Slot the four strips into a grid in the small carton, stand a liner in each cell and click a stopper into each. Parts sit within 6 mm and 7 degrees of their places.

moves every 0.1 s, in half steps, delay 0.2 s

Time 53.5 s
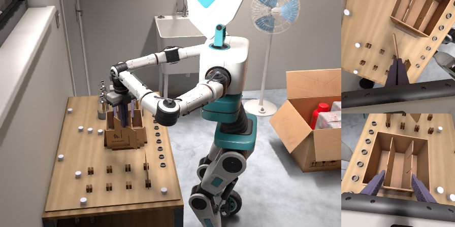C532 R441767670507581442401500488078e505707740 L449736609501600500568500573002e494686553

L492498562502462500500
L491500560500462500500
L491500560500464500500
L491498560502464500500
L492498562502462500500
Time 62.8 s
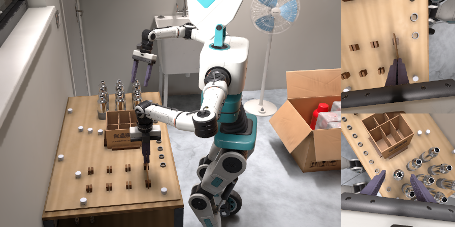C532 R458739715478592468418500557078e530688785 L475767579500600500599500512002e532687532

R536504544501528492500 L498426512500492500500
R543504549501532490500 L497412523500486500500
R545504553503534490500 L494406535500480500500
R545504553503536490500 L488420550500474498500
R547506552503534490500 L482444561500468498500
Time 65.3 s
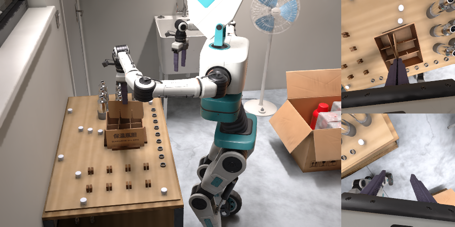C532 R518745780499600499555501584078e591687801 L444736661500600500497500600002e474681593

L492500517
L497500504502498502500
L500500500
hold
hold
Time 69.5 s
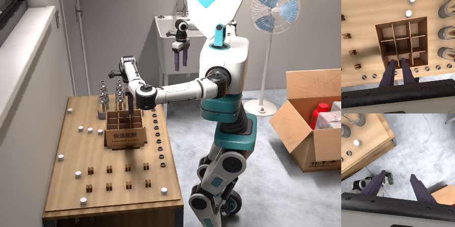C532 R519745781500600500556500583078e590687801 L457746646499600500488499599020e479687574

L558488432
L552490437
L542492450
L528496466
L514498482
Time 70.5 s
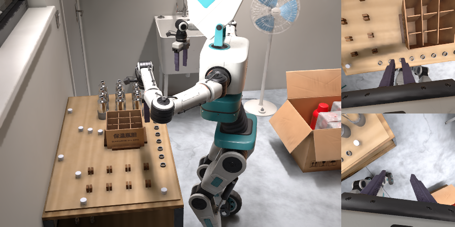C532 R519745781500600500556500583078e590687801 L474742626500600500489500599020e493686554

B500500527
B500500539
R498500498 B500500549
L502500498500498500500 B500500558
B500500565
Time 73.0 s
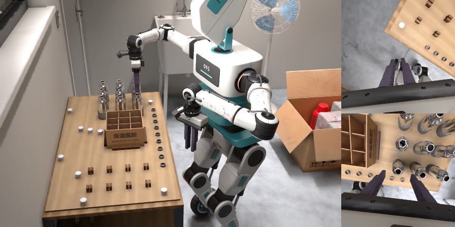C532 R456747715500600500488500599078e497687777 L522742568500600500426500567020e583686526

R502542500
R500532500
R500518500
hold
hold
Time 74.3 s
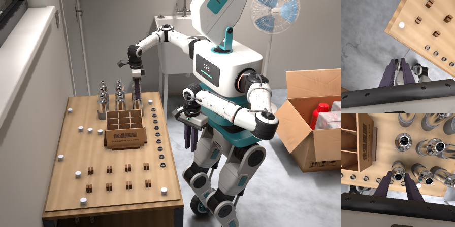C532 R456758715500600500488500599027e497688777 L522742568500600500426500567020e583686526

R500470500
R500444500500500500496
R500420500
R499406494
R500402484
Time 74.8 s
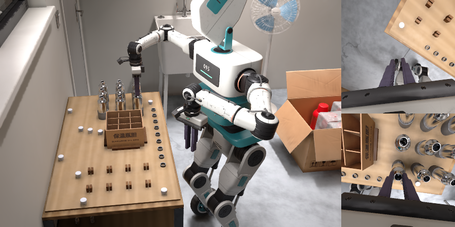C532 R456747715500600500488500599027e497687777 L522742568500600500426500567020e583686526

R502410466
R503426441
R504450419e434482442
R504476405e435480436
R505494399e439486431
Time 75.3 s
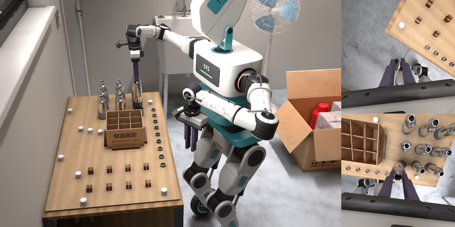C532 R456725702500600500488500599027e484684767 L522742568500600500426500567020e583686526

R507504396e442490423
R507506396e447492420
R505506397e453492413
R505506397e461486414
R507506398e469476413
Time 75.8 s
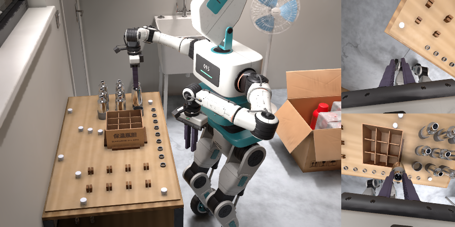C532 R458725677501600501488499599027e468680745 L522742568500600500426500567020e583686526

R505506401e477474416
R504506405
R504504421
R503502443
R502502469
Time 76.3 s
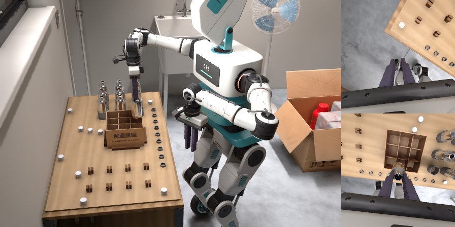C532 R459727650501600501488499599027e462676721 L522743568500600500426500567020e583686526

R501500490
hold
hold
hold
R500516500
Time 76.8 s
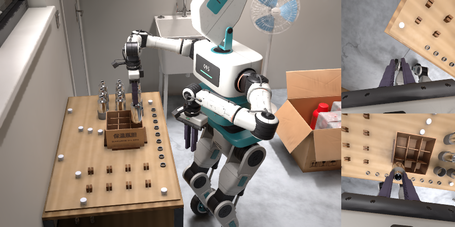C532 R459727644500600500488500599027e461676718 L522742568500600500426500567020e583686526

R500534500
R500544500
R500546500
R500550500
R500554500
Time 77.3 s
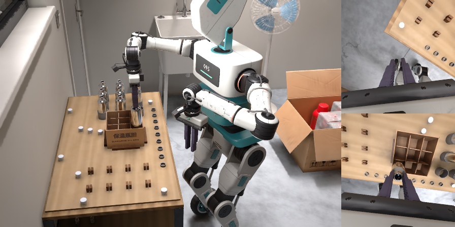C532 R459735644500600500488500599027e461680718 L522742568500600500426500567020e583686526

R500558500e499522506
R500560500e501520504
R500554500 Le498504500
R500544500
R500530500
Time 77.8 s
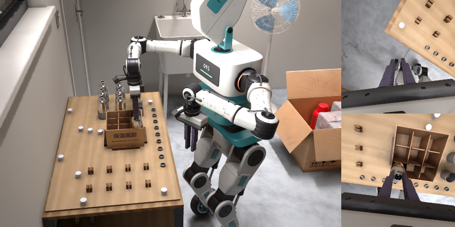C532 R459751644501600500488500599027e461686719 L522743569500600500426500567020e583687526

R502524500
R500510500
hold
hold
R500500500500500500519
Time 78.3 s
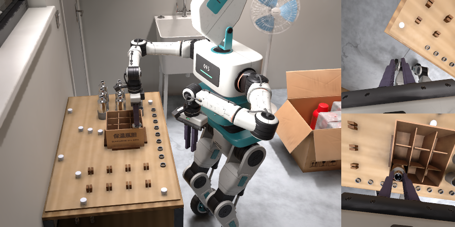C532 R459757644500600500488500599027e461688719 L522742568500600500426500567020e583686526

hold
hold
hold
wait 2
R500490500
R500470500
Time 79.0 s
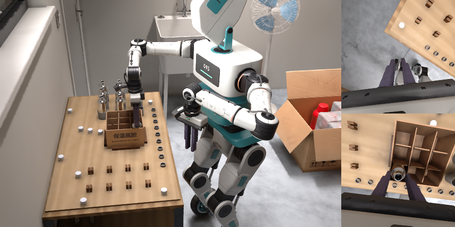C532 R459757644500600500488500599046e461688719 L522742568500600500426500567020e583686526

R497454506
R492448519
R483456540
R472478566
R463494585
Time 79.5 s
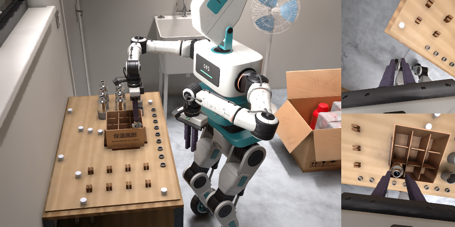C532 R458747647500600500488500599046e461684724 L522742568500600500426500567020e583686526

R459502592
R460504594
R462504596
R462502596
R460502594
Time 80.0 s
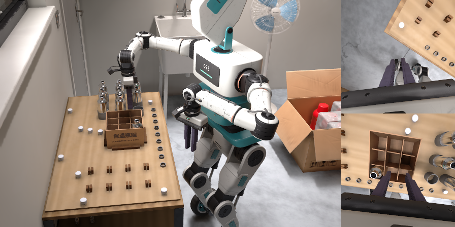C532 R447746674501600500488501599046e468685745 L522742568500600500426500567020e583686526

R458504594
R458504594
R460504594
R463508589
R469522573
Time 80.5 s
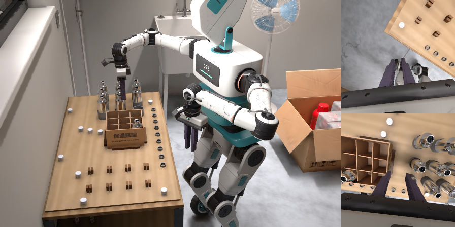C532 R437746697501600500488500599046e478687761 L522742568500600500426500567020e583686526

R478542549e517502520
R487550528
R495542511
R500530502
hold
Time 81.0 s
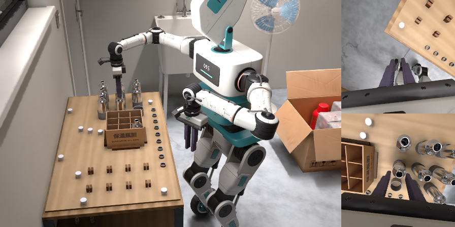C532 R431755712501600500488500599046e483688766 L522742568500600500426500567020e583686526

R500502500
hold
hold
R500500500500500500478
hold
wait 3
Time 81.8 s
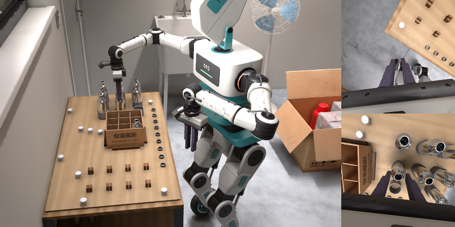C532 R431758712500600500488500599038e483689766 L522742568500600500426500567020e583686526

hold
R500488500
R500470500500500500496
R500446500
R500422498
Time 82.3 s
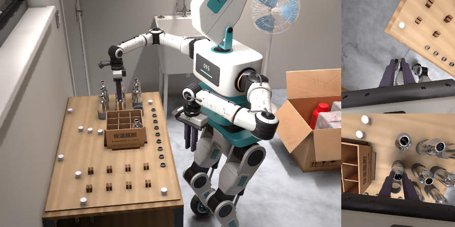C532 R431755712501600500488500599027e483688766 L522742568500600500426500567020e583686526

R499406494
R502400486
R508408467e481472476
R511426442
R514450422
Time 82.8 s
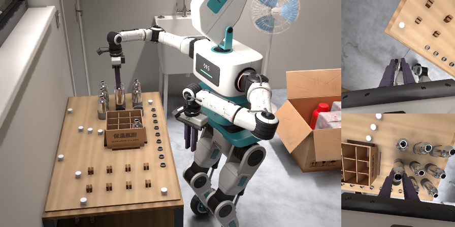C532 R431733710500600500488500599027e480683762 L522742569500600500426500567020e583686526

R518476407
R520494401
R519502399
R519506399e467488432
R519506399e471488429
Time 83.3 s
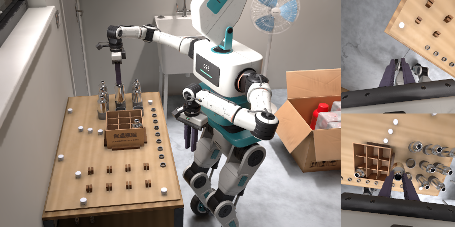C532 R436724686500600501488499599027e469679746 L522742568500600500426500567020e583686526

R519506399e475490427
R519506399
R520506401
R518506407
R514504424
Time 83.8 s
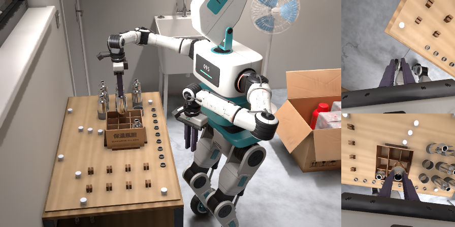C532 R441726658501600501488500599027e462677725 L522742568500600500426500567020e583687526

R511502444
R506502467
hold
hold
hold
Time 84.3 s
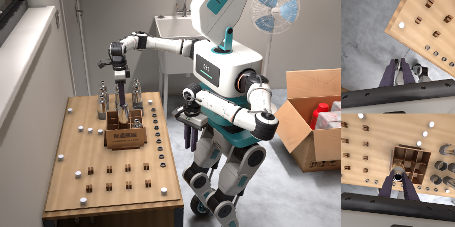C532 R444727642501600500488500599027e461676713 L522742568500600500426500567020e583687526

hold
R502516500
R502532500
R500544500
R500546500e499512508
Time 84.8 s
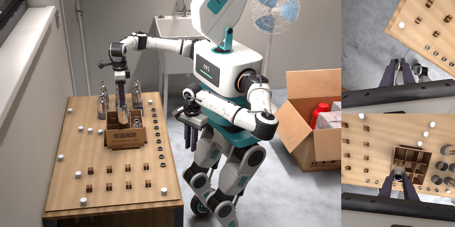C532 R444731642501600500488500599027e461678714 L522742568500600500426500567020e583687526

R500542502e499512506
R500530500
R500518500
hold
hold
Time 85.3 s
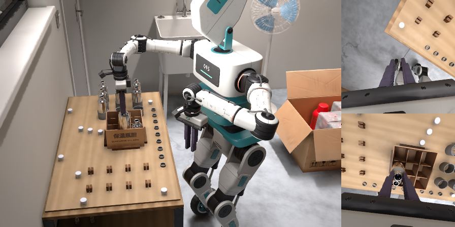C532 R444740642501600500488500599027e460682715 L522742568500600500426500567020e583686526

hold
R500514500
R500532500
R502548500
R500554500
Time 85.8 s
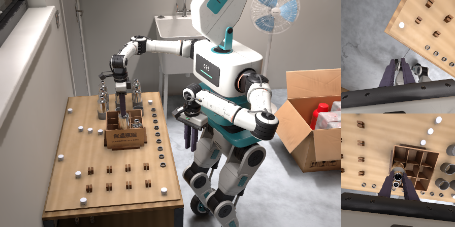C532 R444744643501600500488500599027e460684715 L522742568500600500426500567020e583686526

R500548500
R500536500
R502526500
R500520500
R500512500
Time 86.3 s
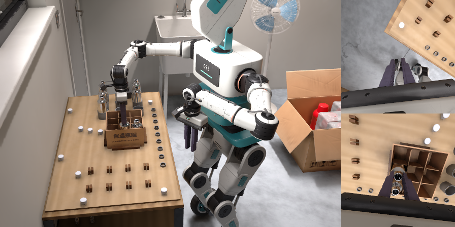C532 R444755642501600500488500599027e460689716 L522742568500600500426500567020e583686526

hold
hold
R500500500500500500519
hold
hold
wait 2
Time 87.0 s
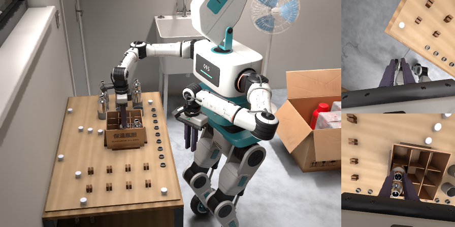C532 R444757643500600500488500599044e460690716 L522742568500600500426500567020e583686526

hold
R500488500
R500470500
R497454506e501474506 Le500502500
R488446520e502468518
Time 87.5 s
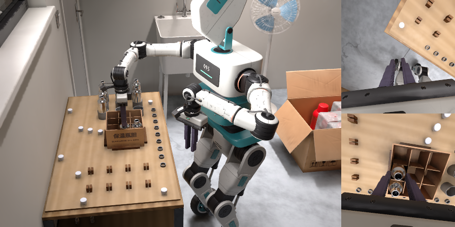C532 R444753643501600500488500599046e460689716 L522742568500600500426500567020e583686526

R475456541
R462478565
R452496583
R449502591
R447502591
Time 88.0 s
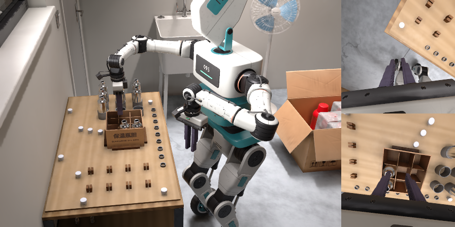C532 R435745659501600500488500599046e462685726 L522742568500600500426500567020e583687526

R445502592e517496556
R445504592
R447504591
R447504591
R447502591
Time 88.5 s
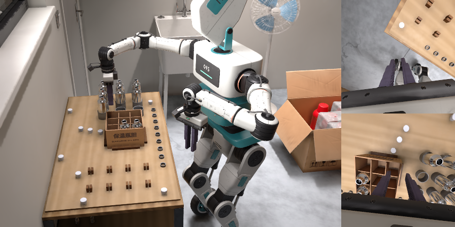C532 R422746682501600500488500599046e466685741 L522742568500600500426500567020e583687526

R447504589
R449508587
R457520574e508498513
R470540550
R483548528
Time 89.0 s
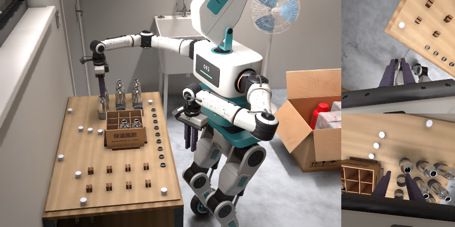C532 R407749706501600500488500599046e469686748 L522742568500600500426500567020e583687526

R493546511
R498530502
R500514498
hold
hold
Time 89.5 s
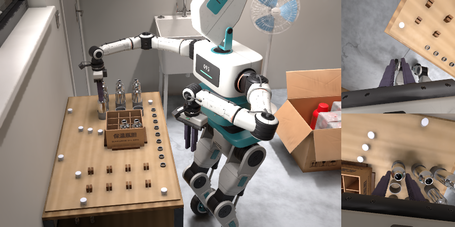C532 R406758709501600500488500599046e470689748 L522742568500600500426500567020e583687526

hold
R500498500500500500478
hold
R500500500
hold
hold
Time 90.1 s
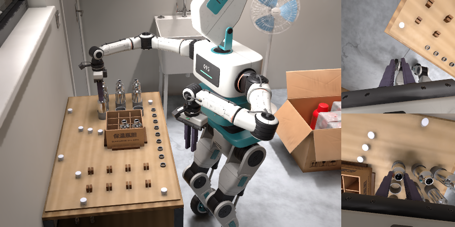C532 R406758709501600500488500599027e470689748 L522742568500600500426500567020e583687526

hold
R500490500500500500496
R500472500
R500444500
R500418500
R501404496
R504400485
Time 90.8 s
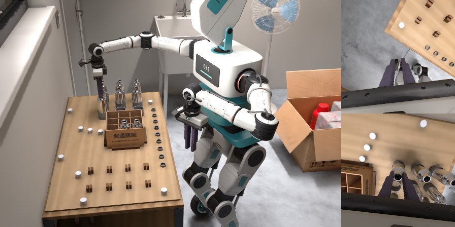C532 R406747709500600500488500599027e470686748 L522742568500600500426500567020e583687526

R512408466e493462479
R521426441
R526452420
R531476407
R534494403
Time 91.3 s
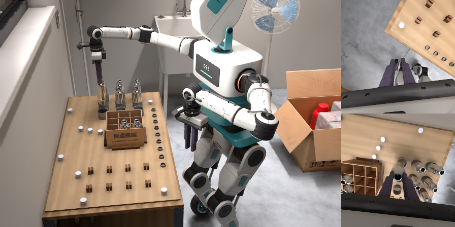C532 R409726699500600500488500599027e467678741 L522742568500600500426500567020e583687526

R534504401e486494455
R534506401
R534506401
R534508401
R534506401
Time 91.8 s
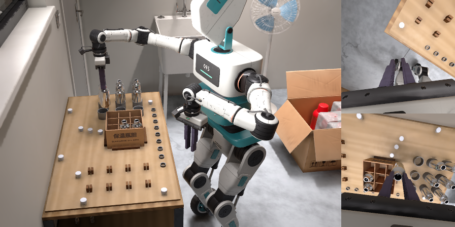C532 R418725672500600501488499599027e463676727 L522742568500600500426500567020e583687526

R532504405e494496434
R531504409e498492436
R527504424
R517504447
R510502470
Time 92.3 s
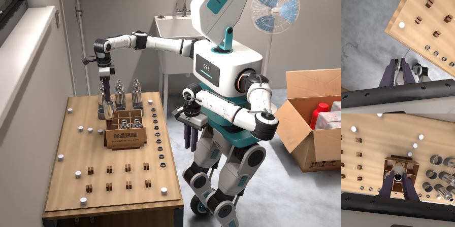C532 R428727645501600501488499599027e461676709 L522742568500600500426500567020e583686526

R504500487
hold
hold
hold
R500516500
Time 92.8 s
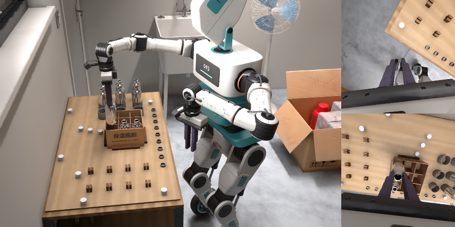C532 R429727641501600500488500599027e461676706 L522742568500600500426500567020e583687526

R500534500
R498544500
R498546500
R500550500
R500554500
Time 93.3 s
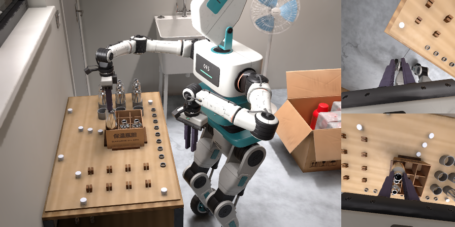C532 R429736641501600500488500599027e461680707 L522742568500600500426500567020e583687526

R500558500e499518504
R500560500e499524504
R500552500e501524506
R500544500
R502532500
